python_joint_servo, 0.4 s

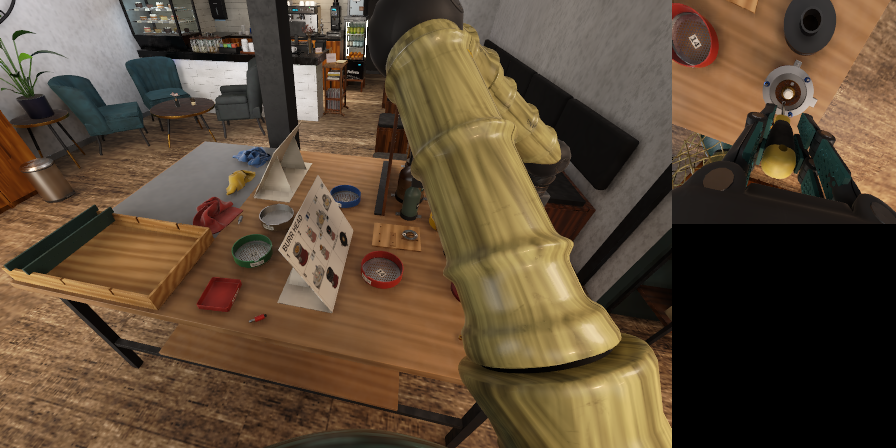R joints 123 -2 -60 108 62 -57 113, 562 -643 294, 0 0 -100, -36 -93 0, 31. Torso joints 760. Base. Head -16 40. Camera 131 -23 819, 74 -21 -64, -27 -96 0
arm.servo_j([2.146, -0.033, -1.044, 1.880, 1.074, -0.990, 1.972])
arm.gripper.move(0.031)
torso.move(0.760)
base.move(0.000, 0.000, 0.000)
head.move(-0.278, 0.698)

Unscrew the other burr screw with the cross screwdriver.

arm.servo_j([2.265, 0.040, -0.929, 1.891, 0.918, -0.856, 1.241])
arm.gripper.move(0.000)
torso.move(0.759)
head.move(-0.277, 0.697)
